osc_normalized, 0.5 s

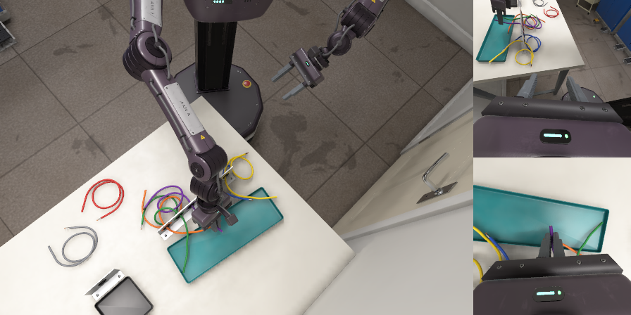R 742 -130 70, 37 9 -93, 59 -79 15, 4. L 369 125 187, 25 -75 -61, -95 -32 0, 60. Camera 894 -195 1136, -31 14 -94, 17 98 9

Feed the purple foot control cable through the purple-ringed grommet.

[0.234, 0.244, 0.003, 0.346, -0.268, 0.279, 1.00, 0.000, 0.000, 0.000, 0.000, 0.000, 0.000, -0.08]
